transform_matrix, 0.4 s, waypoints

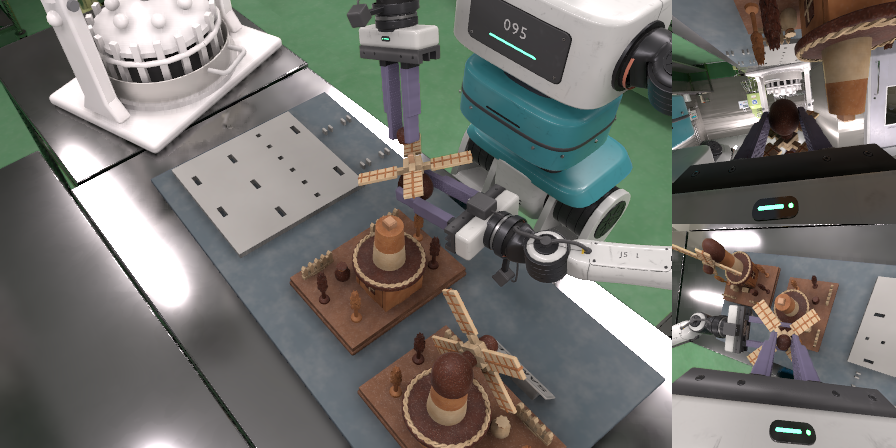R 384 -7 311, 22 37 -90, 8 -93 -36, 26. L 380 21 207, 9 -99 -13, 100 9 -1, 51. Base. Camera 910 545 997, -36 -53 -77, -78 62 -6
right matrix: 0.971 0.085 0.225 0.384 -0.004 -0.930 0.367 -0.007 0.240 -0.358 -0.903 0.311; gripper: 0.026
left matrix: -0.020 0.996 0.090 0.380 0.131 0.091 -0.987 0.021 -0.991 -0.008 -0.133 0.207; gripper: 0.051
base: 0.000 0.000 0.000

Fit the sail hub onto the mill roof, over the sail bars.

right matrix: 0.969 0.120 0.218 0.384 0.031 -0.928 0.371 -0.005 0.246 -0.352 -0.903 0.305; gripper: 0.016
left matrix: -0.019 0.996 0.090 0.380 0.129 0.091 -0.987 0.021 -0.991 -0.007 -0.131 0.208; gripper: 0.041
